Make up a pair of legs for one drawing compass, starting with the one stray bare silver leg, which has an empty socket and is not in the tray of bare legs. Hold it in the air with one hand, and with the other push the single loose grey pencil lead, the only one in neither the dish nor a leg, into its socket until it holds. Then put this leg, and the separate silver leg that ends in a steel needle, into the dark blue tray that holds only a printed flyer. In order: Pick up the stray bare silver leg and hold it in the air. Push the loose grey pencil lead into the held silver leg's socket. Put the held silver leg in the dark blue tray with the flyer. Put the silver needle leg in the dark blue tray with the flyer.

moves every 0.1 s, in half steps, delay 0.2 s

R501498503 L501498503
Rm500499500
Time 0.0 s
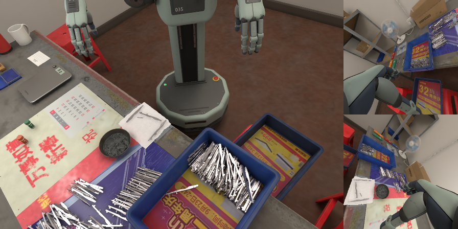C553 R431582386499600500504500400081t513490603i518589604m503590605r489590602e467527464 L535582371499600501496499600081t513510603i518411604m503411605r489410602e568531456

Ri498500500m500484499r500491501
Ri496500500m500463488r500464495
Ri496500500m501452468r502446473
Ri497500500m502462463r502455456
Rm502482471r502478459
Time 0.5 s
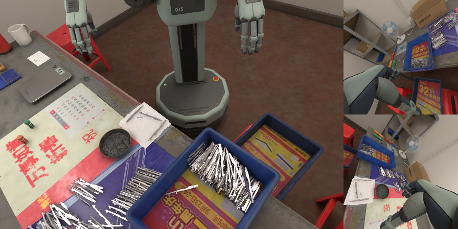C553 R431582386499600500503500400074t513490603i515589604m503564600r489568602e467526464 L535582371499600501496499600081t513510603i518411604m503411605r489410602e568531456

Rm501495487r501496477
Rm500498494
Rm500500496r500500497
Lm500501500
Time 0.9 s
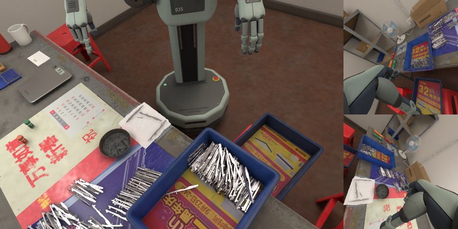C553 R431582386499600500503500400060t513489603i513589604m505537567r491534558e467526464 L535582371499600501496499600081t513510603i518411604m503411605r489410602e568531456

Li498500500m500516499r500509501
Li497500500m500537488r500536496
Li496500500m501548468r502554473
Li497500500m502537463r502546457
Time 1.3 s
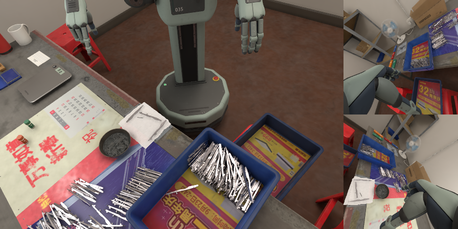C553 R431582386499600500503500400061t513489603i513589604m505537563r491534556e467526464 L535582371499600501496499600081t513510603i517411604m503414605r489411602e568531456

Li498500500m502518471r502523461
Lm501505487
Lm500502494r500501493
Lm500500496r500500495
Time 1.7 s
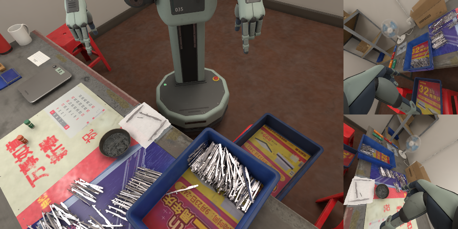C553 R431582386499600500503500400061t513489603i513589604m505537563r491534556e467526464 L535582371499600501496499600061t513510603i513411604m505463568r491467562e568531456

Re492496505
Re481490517
Re473486526
Re470486526
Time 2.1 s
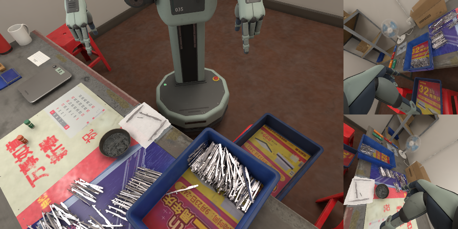C553 R431582386499600500503500400061t513489603i513589604m505537563r491534556e467526464 L535582371499600501496499600061t513511603i513411604m505463563r491467556e568531456

R503500502t500503501i500497501e479490520
R508504498500504500500t500507501i500494501e496496507
R514510497500508500500t500509499i499491498
R517514494500510500500t500510494i500490493
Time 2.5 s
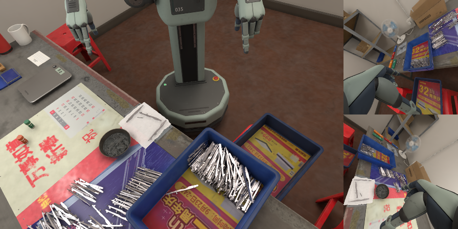C553 R432582386500600500503500400059t513491604i513588604m505537563r491534556e462523470 L535582371499600501496499600061t513511603i513411604m505463563r491467556e568531456

R520518493500510500500t500511489i500490489
R523518493500512500500t500511488i500490489
R523522493500514500500t500511491i500490493e524508495
R527524490499516502500t501510495i501490496e526510495
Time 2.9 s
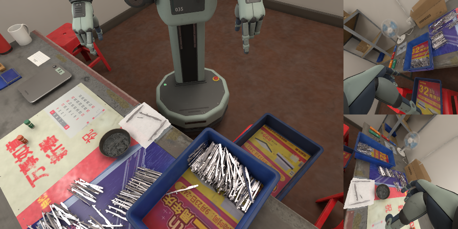C553 R435585384500600500497500400041t513502600i513575599m505537563r491534556e465524469 L535582371499600501496499600061t513511603i513411604m505463563r491467556e568531456

R529526490499518502500t501510498i501490499e527510493
R532526489500518500500t501509499i501490499e522508494
R529526490498516499500t501510500i501490500e514506497
R527524490498516499500t501507500i501495500e509504496 L499500502
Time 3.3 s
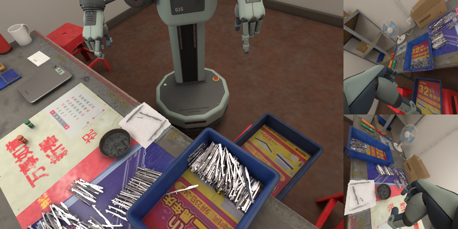C553 R441591381499600500484500401020t514516591i514561592m505537563r491534556e471526468 L535582371499600501496499600061t513511603i513411604m505463563r491467556e568531456

R527524490500516500500i501495500e506504494
R527524490500516500500t500504500e504504493
R527522490500514500500t500499499i501494498m500500499r500500499e501504491
R524520491500514500500t500496500i500499500m500500499r501500500e499502490
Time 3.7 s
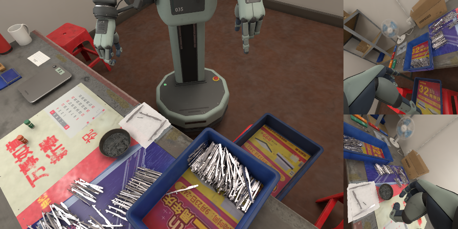C553 R446595379500600500474500403008t515524591i515554592m505537563r491534556e473527468 L535582371499600501496499600061t513511603i513411604m505463563r491467556e568531456

R523518493500514500500t500499500m499500500r501500500e500502488
R520518493500512500500t500502500i500500501m500500501r500500501e503504488
R519516495500510500500t500510496i501491496m500500499r500500499e505506487
R517516494500510500500t500501500i499500500m501500500r499500500e504506486
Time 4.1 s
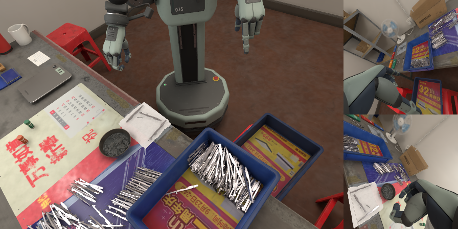C553 R451601377500600500463500407008t515524591i515551591m505537562r492534555e473527467 L535582371499600501496499600061t513511603i513411604m505463563r491467556e568531456

R515514495498510499500t500501500i500501500e503506488
R515512495498508499500t500498502i499505502m500500501e500506488
R514510497500508500500e500506488
R511510497500508500500e498504487
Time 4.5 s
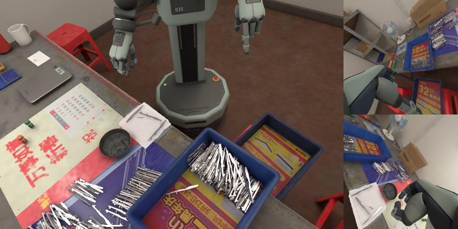C553 R455604375500600500457500410002t515528590i515549591m506536562r491534555e474528465 L535582371499600501496499600061t513511603i513411604m505463563r491467556e568531456

R508508498e497502489
hold
hold
hold
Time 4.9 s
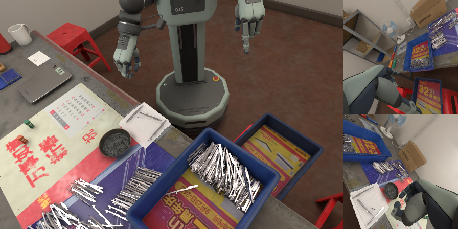C553 R457606374500600500453500412004t515527591i515551591m505536562r491534555e474529463 L535582371499600501496499600061t513511603i513411604m505463563r491467556e568531456

hold
hold
R500496504
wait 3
R499500502
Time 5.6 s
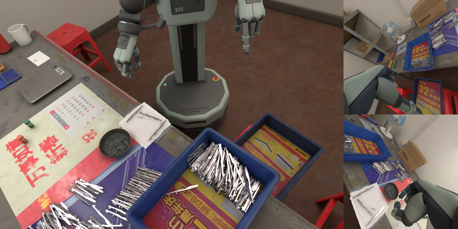C553 R457606374500600500453500412004t515527591i515551591m505536562r491534555e474528464 L535582371499600501496499600061t513511603i513411604m505463563r491467556e568531456

hold
R499506502e500508496 L499504502e499508497
R499516502e500520496 L499516502e499520497
R499530502e499534497 L501530503e499534497
R499542502e500544496 L501542503e499544497
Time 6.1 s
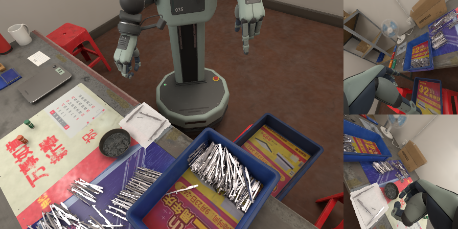C553 R457607374500600500453500412004t515527591i515551591m505536562r491534555e474529463 L535583371499600500496500600061t513511603i513411604m505463563r491467556e568531456

R499552502e500548493 L499552502e502548497
R501554503e501548491 L499554502e502548497
R501548503e499546495 L499548502e500546496
R499542502e500544496 L501542503e499544497
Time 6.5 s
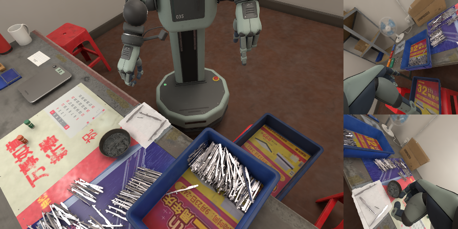C553 R457616374500600500453500412004t515527591i515551591m505536562r491534555e474537463 L535592371499600500496499600061t513511603i513411604m505463563r491467556e569539456

R499536502e499544497 L500538504e498542499
R499538502e499544497 L501538503e498544499
R501542503e499546497 L499540502e498546496
R499542502e500546496 L499542502e498546496
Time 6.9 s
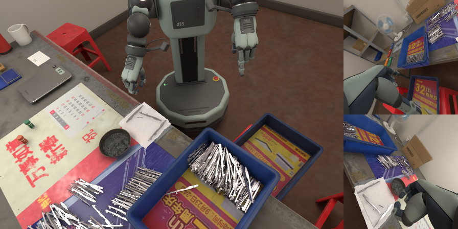C553 R457625374500600500453500412004t515527591i515551591m505536562r491534555e474546463 L535602371499600501496499600061t513511603i513411604m505463563r491467556e569548456

R499544502e500546496 L499544502e499546497
R499542502e499546497 L499542502e499544497
R501542503e499544497 L499542502e499544497
R501540503e499544497 L499540502e499544497
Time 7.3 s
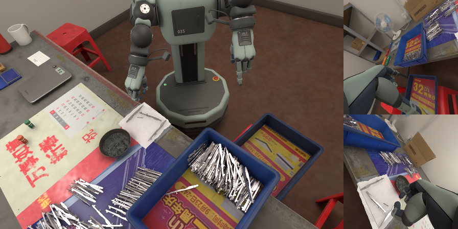C553 R457635374500600500453500412004t515527591i515551591m505536562r491534555e474555463 L535611371499600501496499600061t513511603i513411604m505463563r491467556e569558456

R499542502e500544496 L501542503e499544497
R499538502e499544497 L501538503e498544499
R499528502e499542502 L499528502e495542501
R499512502e499526502 L499514502e496526500
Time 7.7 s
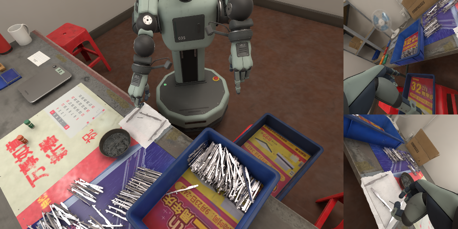C553 R457644374500600500453500412004t515527591i515551591m505536562r491534555e474564463 L535620371499600501496499600061t513511603i513411604m505463563r491467556e569566456

R499502502e499510497
Re499500495
hold
hold
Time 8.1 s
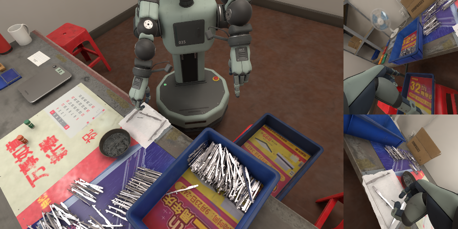C553 R457646374500600500453500412004t515527591i515551591m505536562r491534555e474569464 L535622371499600501496499600061t513511603i513411604m505463563r491467556e568572456

hold
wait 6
R506516494e494506483
R510534487500502500500e487510467
R511546486e482512459
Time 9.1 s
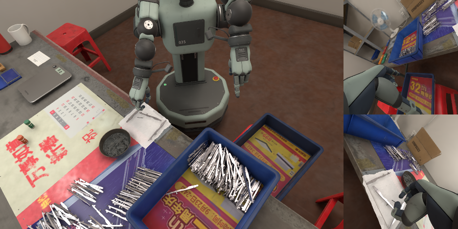C553 R457646374500600500453500412004t515527591i515551591m505536562r491534555e474569463 L535622371499600501496499600061t513511603i513411604m505463563r491467556e568572456

R507544488e483512462
R506538494e483512469
R503528499e487510478
R501516503e494506487
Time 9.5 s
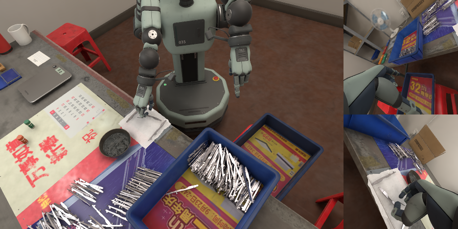C553 R459655371500600500452500412004t515527591i515551591m505536562r491534555e471571457 L535623371499600501496499600061t513511603i513411604m505463563r491467556e568572456

Re498502492
hold
hold
hold
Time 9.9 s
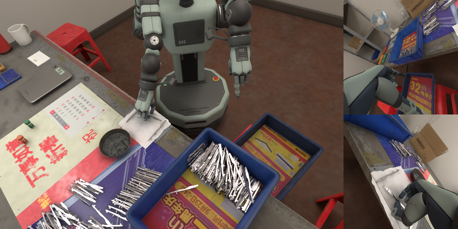C553 R459659371500600500452500412004t515527591i515551591m505536562r491534555e469572455 L535622371499600501496499600061t513511603i513411604m505463563r491467556e568572456

R499502502
R499508502e490504489
R499512502e485504486
R499512502e485506486 L499498502
R499498502e501502498
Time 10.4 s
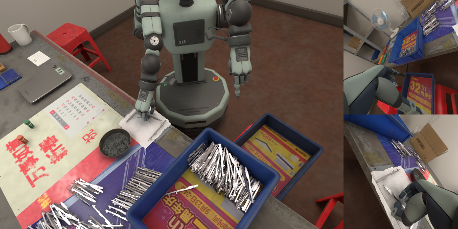C553 R459659371500600500452500412004t515527591i515551591m505536562r491534555e468572454 L535623371499600501496499600061t513511603i513411604m505463563r491467556e568572456

hold
Ri500501501
hold
hold
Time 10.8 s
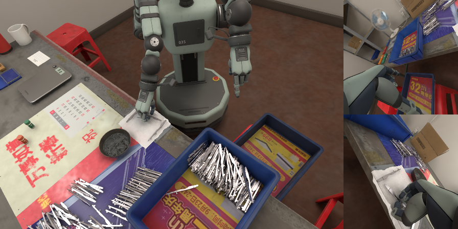C553 R459660371500600500452500412004t515527590i515551591m505536562r491534555e467572454 L535622371499600501496499600061t513511603i513411604m505463563r491467556e568572456

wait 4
Rt500504500i500496500
R500500500t500505500i500495500
R500502500t500505500i501495500
Rt500504500i501495500
Rt500503500i501495500
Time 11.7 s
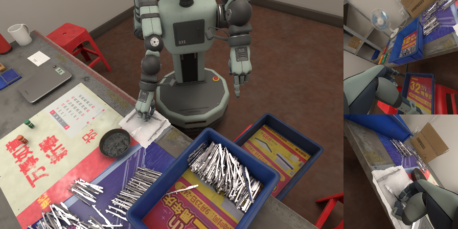C553 R459660371500600500452500412002t515529591i515550592m505536562r491534555e468572453 L535622371499600501496499600061t513511603i513411604m505463563r491467556e568572456

Rt500500499i500498499
R501502503502500501500t500504497i500495497m500500498r500500498
Rm500500497
Rr500500497
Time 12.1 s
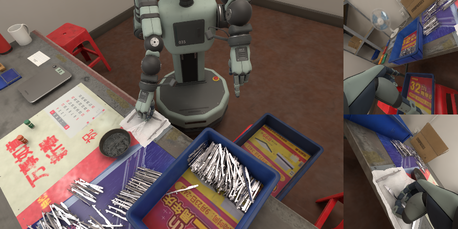C553 R459660371500600500452500412000t514532591i516546592m505536562r491534555e468572453 L535622371499600501496499600061t513511603i513411604m505463563r491467556e568572456

Rt501505498m500500497
Rm500500497r500500498
Rr500500498
hold
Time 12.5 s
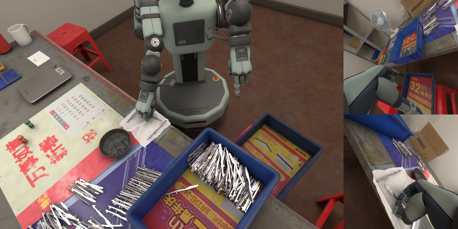C553 R459660371500600500452500412000t514531590i516545592m505537560r491534553e468572453 L535622371499600501496499600061t513511603i513411604m505463563r491467556e568572456

R499494502m500500497r500500498 L493500503496502500500t500497501i500503501
R499478502e482492503 L480500507489508503500t500493501i500507501
R499454502e473486514 L466500510481512505500t500490501i500510501
R502428504501500498500m500501499r500501499e480482525 L455498513473516507500t500489500i500510500
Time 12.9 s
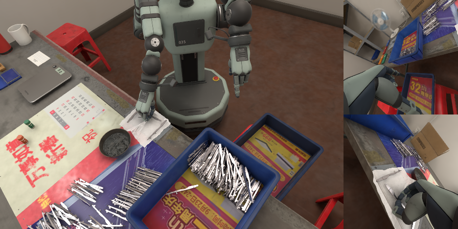C553 R459660371500600501452500412000t515531591i516545592m505537557r491534551e468572453 L535623371499600500497500600060t513510603i513412604m505463563r491467556e569572456

R509418505509500493500 L445500514470520508500t500489500i500510500
R519424507521500489500 L442500515469522509500t500489500i500510500
R524444507528502484500 L442502515467522508500t500489500i500511500
R528462507532502482500 L442502515467522508500t500488500i500512500
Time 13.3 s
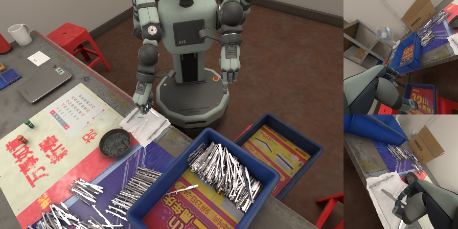C553 R460650371501600501452501412000t515531591i516545592m506537554r491534549e463569458 L527623372495599485505515599044t513499604i513423605m505463563r491467556e574571459

R529474510533502480500 L443502513467522508500t500490500i500512500
R529480510533502480500 L443502513467522508500t500491500i500511500
R526482511532502482500 L443502513467520508500t500492500i500504500
R526482511531502483500 L445502514469520509500t500498500i500504500
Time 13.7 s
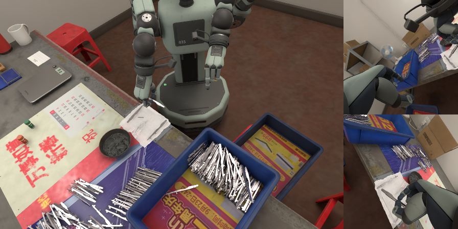C553 R465639373512597521453524415000t515531591i516545592m506538554r491535549e460569456 L515623374486593465519537591024t513486604i513436605m505463563r491467556e577572459

R524482510528502484500 L449502511470520508500t500497500
R523484509525500485500 L456502511473518507500t500497499i500505499
R519488507523500486500 L462502510477514507500t501486496i502514496m500500498r500499498
R516490508519502488500 L467500508481512505500t500498500i499500500m500500499r500499500
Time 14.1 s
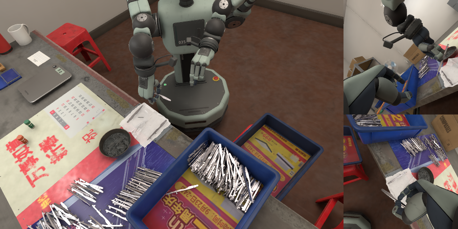C553 R472635376526586544457551425000t515531591i516545592m506538554r491535549e458573449 L502623376473580446529560574013t513479605i513444605m505463563r491467556e577574456

R512492507514502492500 L473500507484510504500t500493499i500506499m500500499r500500499
R510492506511500493500 L478500506486510503500t499506502i498492502m500500501r500500501
R507494504508500495500 L485500505492506502500
L493500503
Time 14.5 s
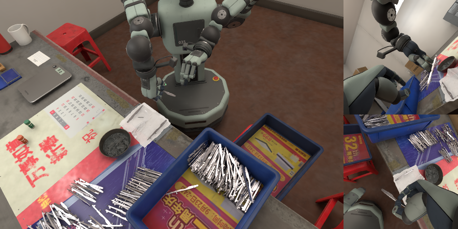C553 R476632378533577555461564434000t515531591i516545592m506538554r491535549e456576444 L495623377465570438533572562003t513473603i513450604m505463561r491466555e577576452

Le505508491
hold
hold
hold
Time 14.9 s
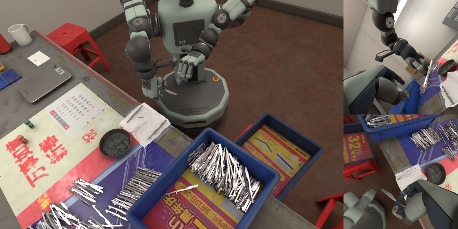C553 R477632378535574557462567436000t515531591i516545592m506538554r491535549e456577443 L493623377462567436534574558010t512477605i513445605m505463562r491466555e577578451

hold
hold
L501496503
hold
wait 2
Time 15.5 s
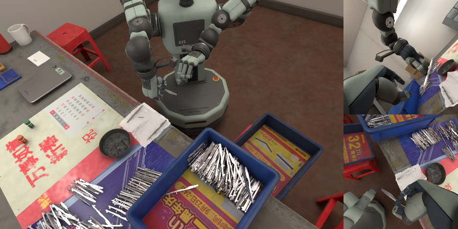C553 R477632378534574557462567436000t515531591i516545592m506538554r491535549e456577443 L493623377462567436534574558010t512477605i513445605m505463562r491466555e577578450

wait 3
L495502504499496506500t500499500i500501500
L491506507499490513500
L487512511502484520500
L483514513503482525500
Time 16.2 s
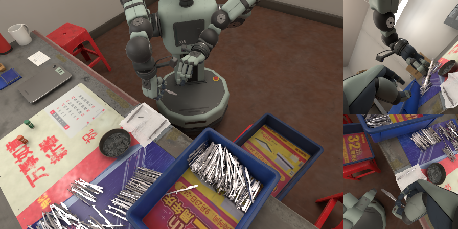C553 R477632378534575557462567436000t515531591i516545592m506538554r491535549e456577443 L492624377462566435531575559010t512477605i513445605m505463562r491466555e577578450

L483514513502480527500
L483514513502480527500
L483512513502482524500
L483512509501484522500
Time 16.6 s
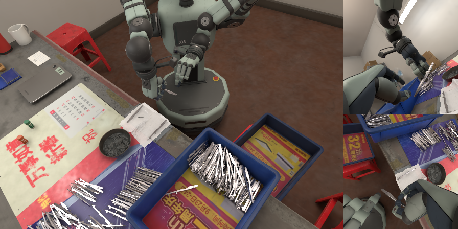C553 R477632378534575557462567436000t515531591i516545592m506538554r491535549e456577443 L489627379459561432509577563009t512476605i513446605m505463562r491466555e567578447

L484514500501486517500
L483518490502490513500e440516487
L487518483500494507500e454508498
L490514482e471504501
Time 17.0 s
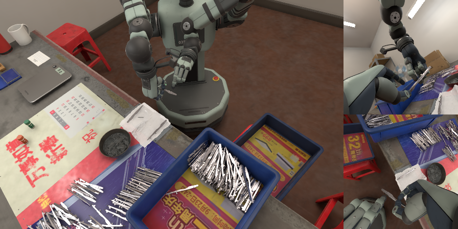C553 R477632378534575557462567436000t515531591i516545592m506538554r491535549e456577443 L486630380459556428491576565009t512476605i513446605m505463562r491466555e553582441

L496508488
hold
hold
hold
